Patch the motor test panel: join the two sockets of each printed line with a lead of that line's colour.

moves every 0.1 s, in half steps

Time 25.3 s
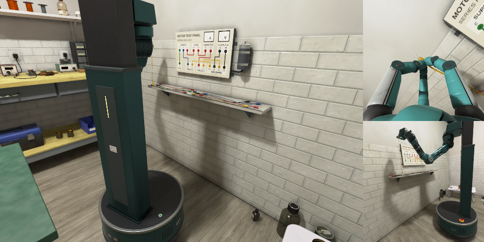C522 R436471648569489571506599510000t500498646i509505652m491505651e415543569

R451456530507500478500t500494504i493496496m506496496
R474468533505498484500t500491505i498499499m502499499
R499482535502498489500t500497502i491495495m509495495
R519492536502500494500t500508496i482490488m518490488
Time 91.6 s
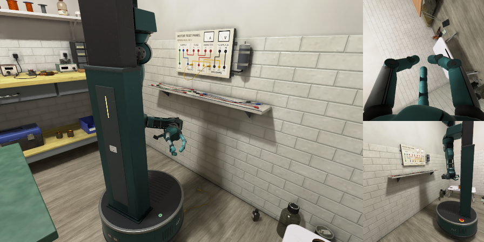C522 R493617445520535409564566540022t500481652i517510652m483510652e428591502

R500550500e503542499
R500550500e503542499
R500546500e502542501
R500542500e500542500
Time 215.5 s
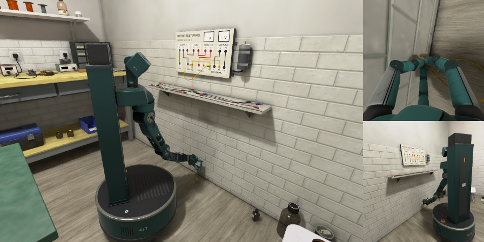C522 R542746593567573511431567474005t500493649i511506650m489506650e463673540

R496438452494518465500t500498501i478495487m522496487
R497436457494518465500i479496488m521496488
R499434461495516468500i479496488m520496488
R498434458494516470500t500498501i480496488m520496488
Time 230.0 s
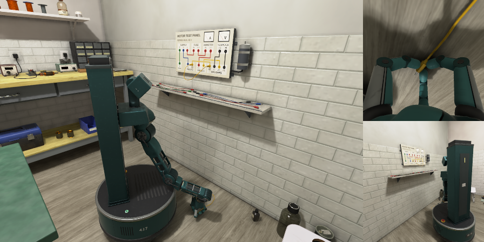C522 R529781500499600500567500426015t500484636i514508636m487508635e481699501

R500490500i499498499m501499500
hold
hold
hold
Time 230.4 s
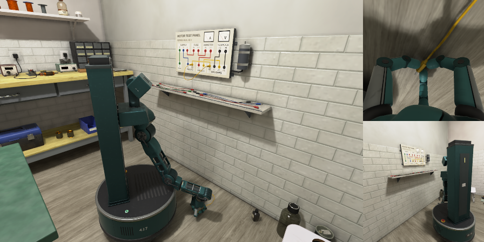C522 R529780500499600500567500426015t500484636i514508636m487508636e480700501

R500496500
R500484500i499498499m501499499e497488501
R500470500i499498499m500499499e497470501
R500458500i499498499m500499500e497460501
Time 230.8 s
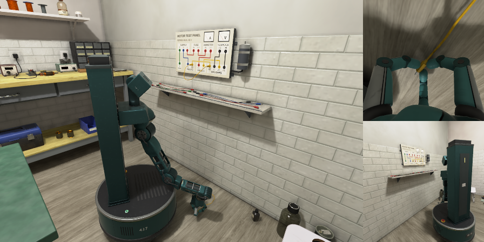C522 R529776500499600500567500426015t500484636i514508636m487508636e480697501

R500448500i499498499m500499500e494460501
R500452500i499498499m500499500e494460501
R500458500i499498499m501498499e497460501
R497462501i499498499m501498499e500460500
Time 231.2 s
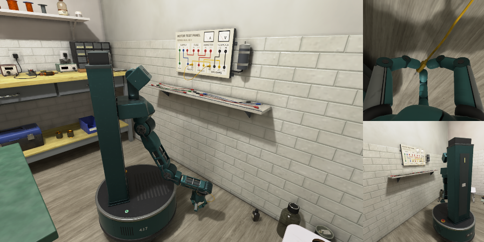C522 R529766500499600500567500426015t500484636i514508636m486508636e479689501

R500462500i499498499m501498499e500458500
R500462500i499498499m500498500e500458500
R500458500i499498499m500499500e500460500
R500458500i499498499m500498500e497460501
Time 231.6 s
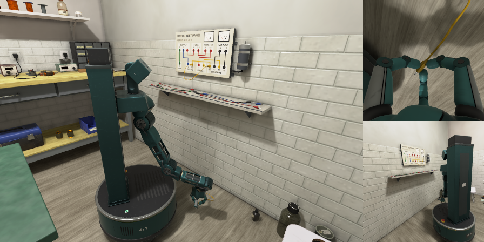C522 R529759500499600500567500426015t500484636i514508636m486508636e479680501

R500464500i499498499m500498499e500460500
R500476500i499498499m500498499e506458499
Ri499498499m500498499e506474499
Ri499498499m500498500
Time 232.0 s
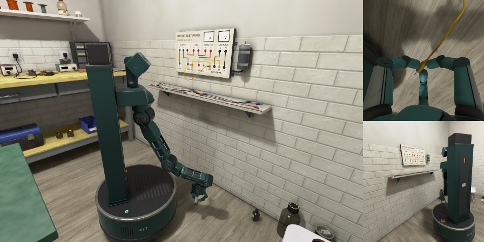C522 R529752500499600500567500426015t500484636i514508636m487508636e480672501

Ri499498499m500498500
Ri499498499m500498500
Ri499498499m500498499
R500498500498500499500i499498499m500498499
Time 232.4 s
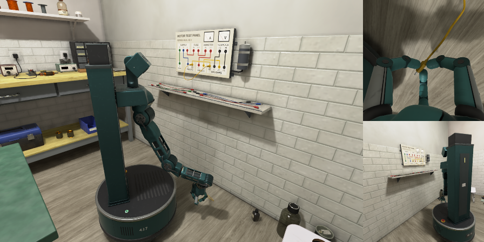C522 R529752500499600500567500426015t500484636i514508636m486508636e480672501

R506498499494496494500i499498499m500498499
R512494500489488488500i499498499m500498500
R519488500482480481500i499498499m500498500
R527478499473474473500i499498499m500498500
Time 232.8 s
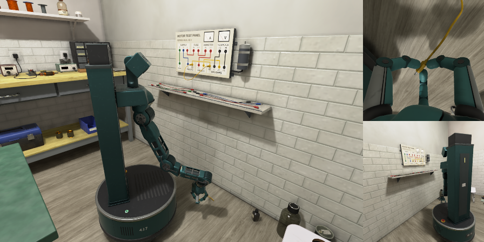C522 R531751500508599492572489432015t500484636i514508636m486508636e476674503

R535462501464464467500i499498499m500498499
R537442505459456461500i499498499m500498499
R536422507455454459500i499498499m500498499
R532406509452452459500i499498499m500498500
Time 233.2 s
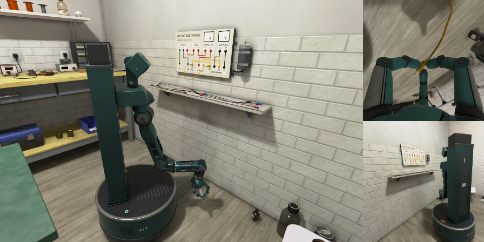C522 R538742500535590474580457458015t500484636i514508636m486508636e465678509

R528394511452452464500t500503498i498497498m501497499
R523386513453456469500t500504498i498497498m502497499
R518384512455460473500i497496498m502497498
R517384511456462476500i498497498m502497498
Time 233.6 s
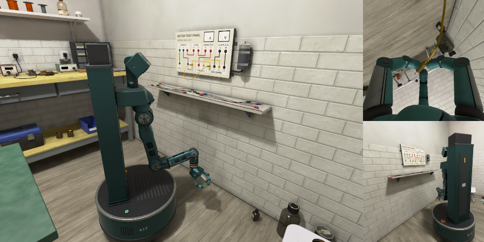C522 R545718502566566464572431505014t500484636i513508635m487508636e455680512

R516384513458464480500i498497499m501497499
R515384514459468483500i498497498m501497499
R515384514460472484500i498497498m501497499
R513384516462474485500i498496498m501497499
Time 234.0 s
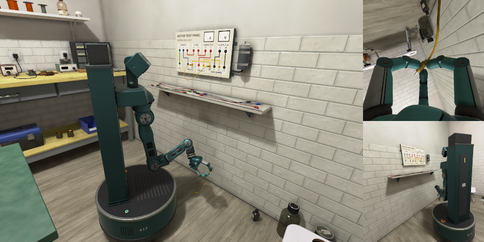C522 R549689505585542467553430547014t500484636i513508635m487508636e453680513

R511384519463476488500i498497499m501497499
R507384522463478488500i498497499m501497499
R505384525463480490500i498496498m501497498
R504386527467484493500i498496498m501497499
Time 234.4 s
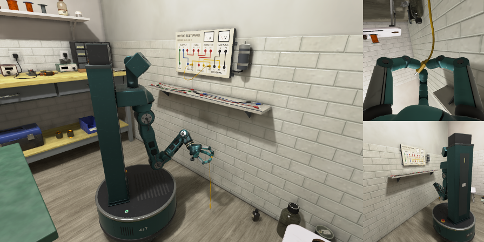C522 R551664510593527473538442573014t500484636i513508636m487508636e458680516

R505386529468486494500t500503498i498496498m501497499
R502386530470488495500i498496498m501497499
R498386532473492497500i498496498m501497499
R497386534477494499500i498496498m501497499
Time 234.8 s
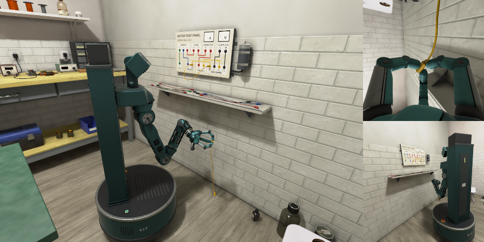C522 R551639516595519477529459586014t500484636i513508636m487508636e469675525

R495386533481494500500i498496498m501497499
R492386531484494502500i498496498m501497499
R488388530486494503500i498497498m501497499
R484388528489494502500i498497498m501497499
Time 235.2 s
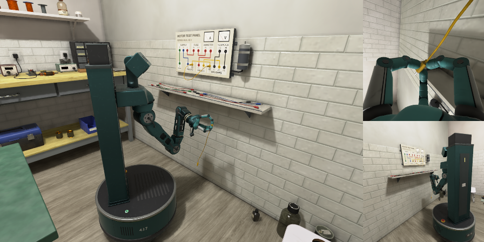C522 R549617522596517478526469591014t500484636i513508636m487508636e485663542

R480388527492492505500i498497498m501497499
R475388527495490504500i498497498m501497499
R471390529497484505500i498497498m501497499
R470392531498480503500i498497498m501497498
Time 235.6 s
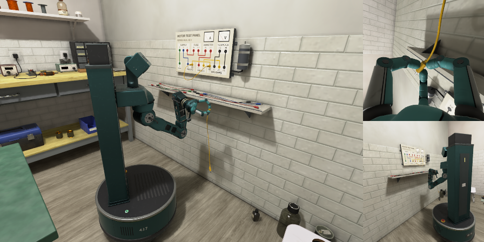C522 R544591529597520486519474595014t500484636i513508636m487508636e497640559

R466394533499474502500i498497498m501497498
R465400535498470499500i498497498m501497499
R468412531498472496500i499497499m500498500
R473426527498474496500t500502499i499498499m500498500
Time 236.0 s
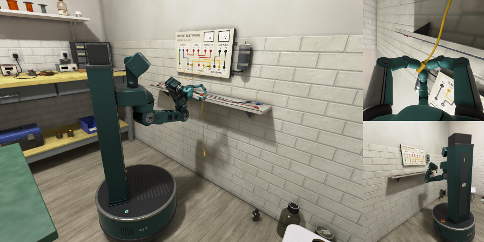C522 R537569537598520505500475597014t500484636i513508636m487508636e499613572

R479444522498478496500i499498499m500498500
R483460515498484496500i499498499m500498499
R492480509499492497500t500503498i499498499m500498499
R498494503i499498499m500498499
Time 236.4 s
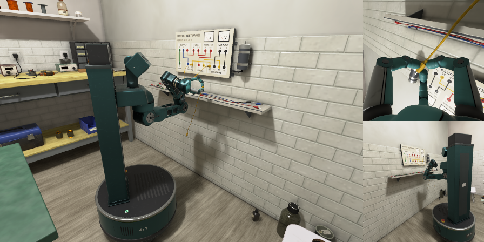C522 R533560541597518516488477597015t500484636i513508636m487508636e497602576

Ri499498499m500498499
Ri499498499m500498500
Ri499498499m501498500
Ri499498499m501498500
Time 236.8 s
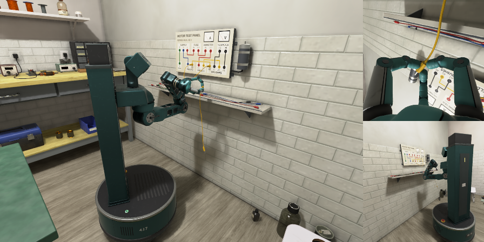C522 R533560541597518516488477596015t500484636i513508636m487508636e497602576

Ri499498499m501498499
Ri499498499m501498499
Ri499498499m500498499
Ri499498499m500498499
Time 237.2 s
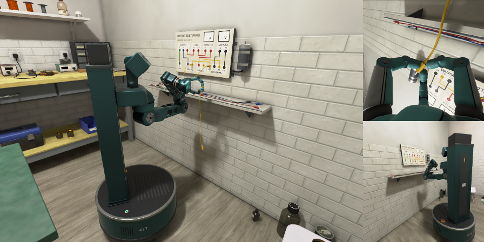C522 R533560541597518516488477596014t500484636i514508636m487508636e497602576

Ri499498499m500498499
Ri499498499m501498499
Ri499498499m501498499
Ri499498499m501498499
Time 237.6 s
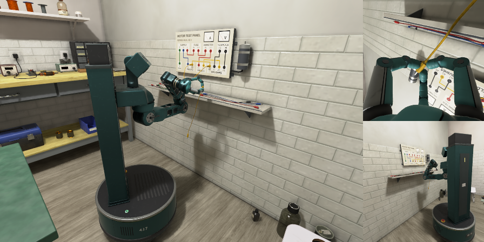C522 R533560541597518516488477596014t500484636i514508636m487508636e497602576

Ri499498499m501498499
Ri499498499m500498499
R500496500i499498499m500498499
R500492500i499498499m500498499e500492500
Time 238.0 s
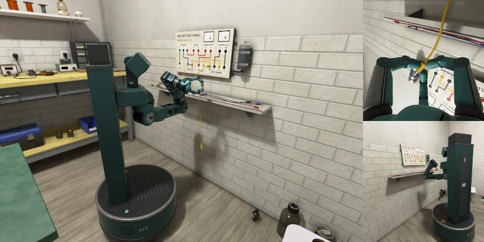C522 R533560541597518516488477596015t500484636i514508636m487508636e497602576

R500484500i499498499m501498500e500484500
R500478500i499498499m501498500e501478498
R500472500i499498499m501498500e501472498
R500466500i499498499m501498499e501466498
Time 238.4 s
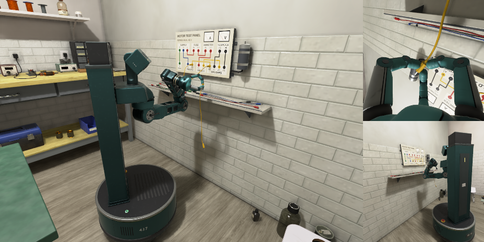C522 R533556541597518516488477596014t500484636i514508636m487508636e497597576

R500460500i499498499m501498499e500460500
R500454500i499498499m501498499e501452498
R498448499i499498499m500498499e500446500
R498448499i499498499m500498499e500448500
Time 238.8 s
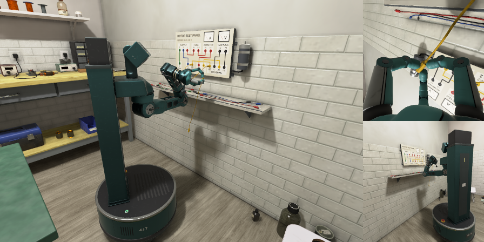C522 R533546541597518516488477596014t500484636i514508636m487508636e497587576

R500450500t500502499i499498499m500498499e500450500
R502458501i498498499m501498499e501458498
R500462500i499498499m501498499e500462500
R500464500i499498499m501498499e501464498
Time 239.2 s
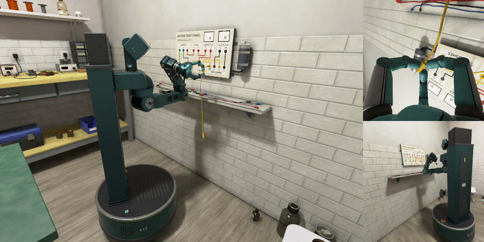C522 R533536541597518516488477596015t500484636i514508636m487508636e497577576

R500460500i499498499m500498499e501460498
R500454500i499498499m500498499e500454500
R500460500i499498499m500498499e500460500
R500466500i498498499m500498500e498466499
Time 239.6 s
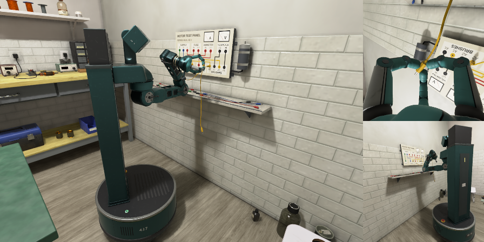C522 R533527541597518516488477596015t500484636i514508636m487508636e497569576

R500464500i498498499m500498500e501464498
R498456499i498498499m501498500e500456500
R498454499i499498499m501498499e501452498
R500452500i499498499m501498499e500452500
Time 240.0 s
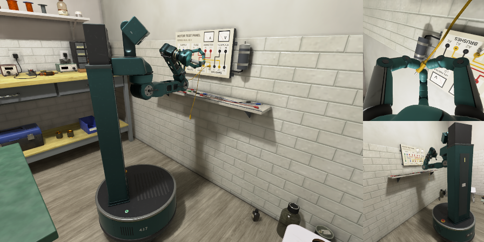C522 R533518541597518516488477596015t500484636i513508636m487508636e497560576

R500456500i499498499m500498499e500456500
R500458500i499498499m500498499e500458500
R500460500i499498499m500498499e500460500
R500466500i499498498m500498499e501466498
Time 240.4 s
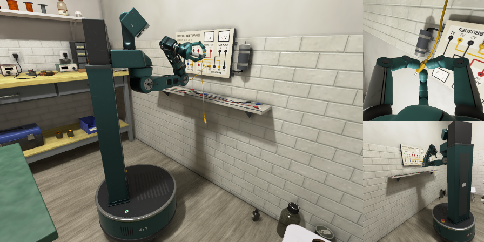C522 R533509541597518516488477596015t500484636i513508636m487508636e497551576

R500462500i499498498m500498499e501462498
R500456500i498498499m500498500e500456500
R500460500i499498499m500498500e500460500
R500466500t500503499i499498499m500498500e500466500
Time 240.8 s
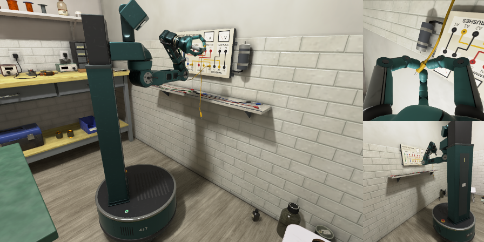C522 R533501541597518516488477596015t500484636i513508636m486508636e497542576

R500468500i499498499m501498499e500468500
R500468500i499498499m501498499e498468499
R500462500i498498499m501498499e501462498
R500458500i498498499m501498499e501458498
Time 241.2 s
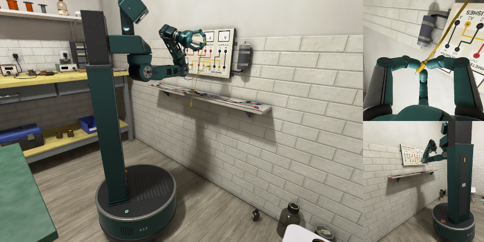C522 R533494541597518516488477596015t500484636i514508636m487508636e497535576

R500456500i498498499m501498499e500456500
R500460500i499498499m500498499e500460500
R500464500i499498499m500498499e501464498
R500460500i499498498m500498499e501460498
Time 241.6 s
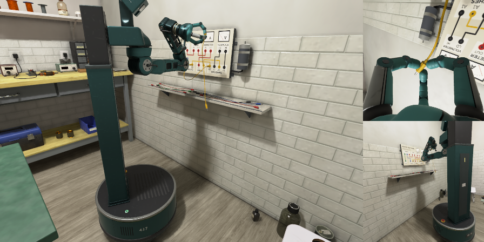C522 R533486541597518516488477596015t500484636i514508636m487508636e497526576

R500456500i498498498m500498499e501456498
R498452499i498498499m500498500e500452500
R498452499t500503498i499498499m500498499e500452500
R500454500i499498499m500498499e500454500
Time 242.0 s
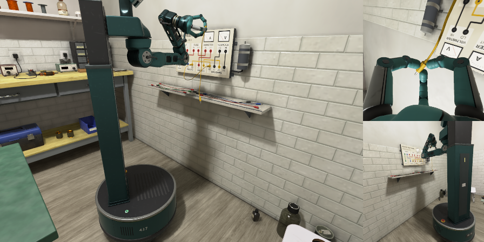C522 R533476541597518516488477596015t500484636i513508636m486508636e497516576

R500458500i499498499m501498499e500458500
R500460500i499498499m500498500e500460500
R500460500i499498499m500498500e500460500
R500464500i499498499m500498500e501464498
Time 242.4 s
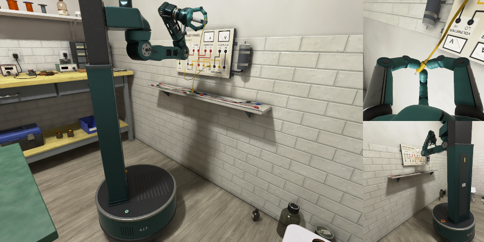C522 R533466541597518516488477596015t500484636i514508636m486508636e497508576

R500470500i499498499m501498499e498470499
R500476500i499498499m501498499e501478498
R500484500i499498499m501498499
R500490500i499498499m500498499e500490500
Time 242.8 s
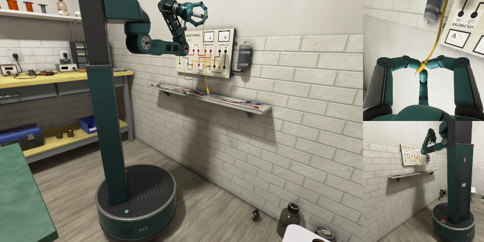C522 R533461541597518516488477596015t500484636i514508636m487508636e497503576

Ri499498499m500498499
Ri499498499m500498500
Ri499498499m500498500
Ri499498499m500498500
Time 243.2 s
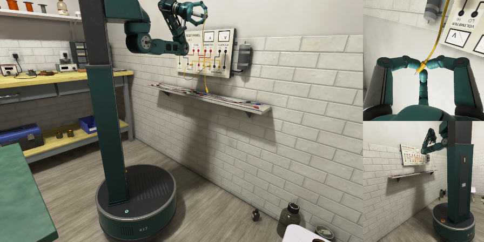C522 R533461541597518516488477596015t500484636i514508636m486508636e497502576

Ri499498499m501498499
Ri499498499m501498499
Ri499498499m500498499
Ri499498499m500498499
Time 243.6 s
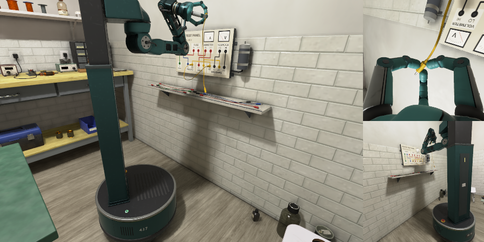C522 R533461541597518516488477596015t500484636i514508636m487508636e497502576

Ri499498499m500498500
Ri499498499m500498500
Ri499498499m500498500
Ri499498499m501498499
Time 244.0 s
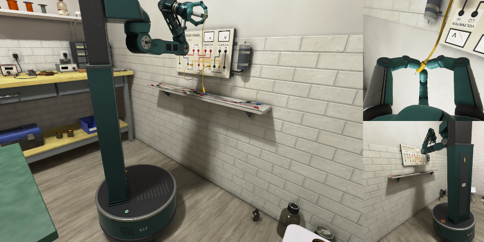C522 R533461541597518516488477596015t500484636i514508636m486508636e497502576

Ri499498499m501498499
Ri499498499m500498499
Ri499498499m500498499
Ri499498499m500498499
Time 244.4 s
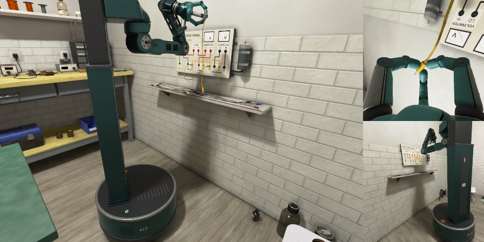C522 R533461541597518516488477596015t500484636i514508636m487508636e497502576

Ri499498499m500498500
Ri499498499m500498500
Ri499498499m500498500
Ri499498499m501498499
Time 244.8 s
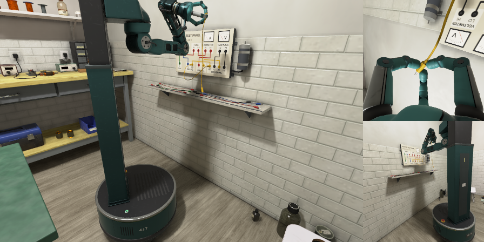C522 R533461541597518516488477596015t500484636i514508636m486508636e497502576

Ri499498499m501498499
Ri499498499m501498499
Ri499498499m500498499
Ri499498499m500498499
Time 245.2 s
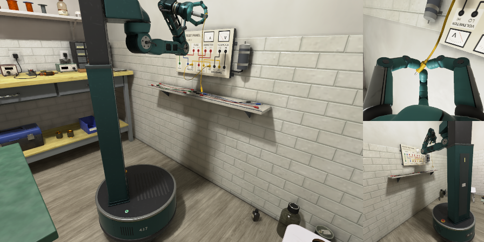C522 R533461541597518516488477596015t500484636i514508636m487508636e497502576

Ri499498499m500498500
Ri499498499m500498500
Ri499498499m500498500
Ri499498499m501498499
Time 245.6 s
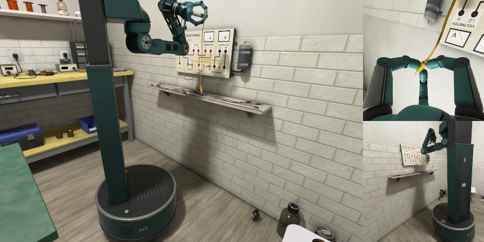C522 R533461541597518516488477596015t500484636i514508636m486508636e497502576

Ri499498499m501498499
Ri499498499m501498499
Ri499498499m500498499
Ri499498499m500498499
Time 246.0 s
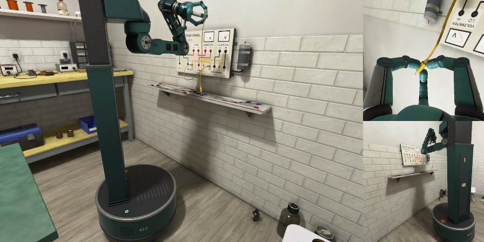C522 R533461541597518516488477596014t500484636i514508636m487508636e497502576

Ri499498499m500498499
Ri499498500m500498500
Ri499498499m500498500
Ri499498499m500498500
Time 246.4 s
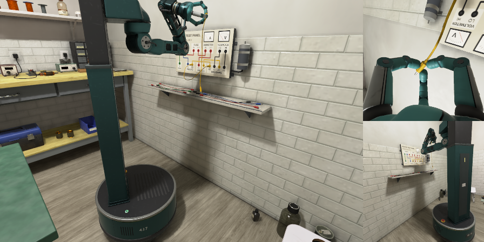C522 R533461541597518516488477596015t500484636i514508636m486508636e497502576

Ri499498499m501498499
Ri499498499m501498499
Ri499498499m501498499
Ri499498499m500498499
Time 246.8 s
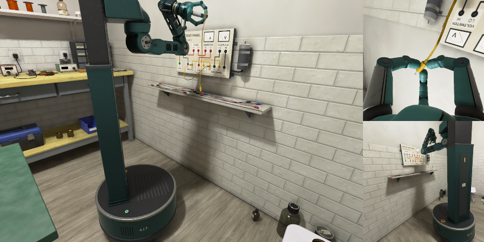C522 R533461541597518516488477596015t500484636i514508636m487508636e497502576

R502500501i499498499m500498500
R505500508i499498499m500498500
R511500517i499498499m500498500
R519500526i499498499m501498499
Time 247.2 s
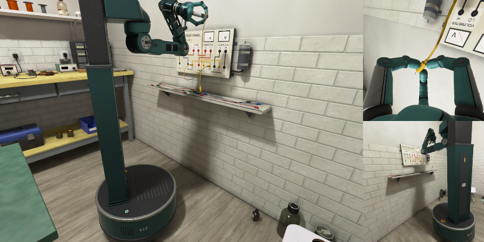C522 R534460542597518516488477596015t500484636i514508636m486508636e497503576

R525502535i499498499m501498499
R529504543i499498499m501498499
R530504549i499498499m500498499
R530502549i499498499m500498499
